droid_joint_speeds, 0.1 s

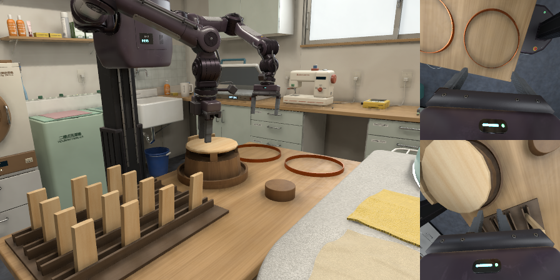R joints 95 29 -118 89 -65 11 -94, 486 -143 174, -10 5 -99, 88 -45 -11, 30. L joints 101 68 -126 96 -58 12 -150, 450 357 171, 1 -21 -98, -100 -4 0, 100. Torso joints 863. Base. Camera 1020 -853 401, -57 78 -26, 81 58 -3

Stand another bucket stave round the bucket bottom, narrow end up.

[0.11, 0.11, -0.42, -0.54, 0.23, 0.29, -1.13, 0.73, -0.03, -0.01, -0.01, -0.02, 0.04, 0.00, -0.01, 0.09, 0.014, 0.000, 0.000, 0.00]
